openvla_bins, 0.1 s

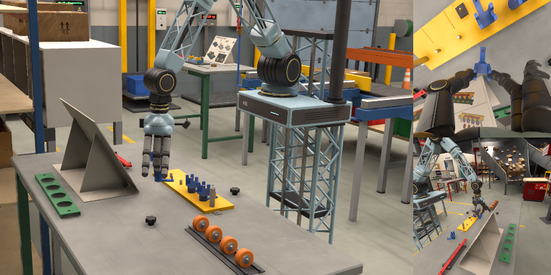R -160 86 1722, -4 97 25, -3 25 -97, 31, tips 0 -28 176, 30 102 174, 0 26 178, -30 108 170. Base. Camera 645, 3 -97 -26

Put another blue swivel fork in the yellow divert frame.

129 120 146 129 108 123 26 128 128 128 128 128 128 128 128 128 128 128 128 128 128 128
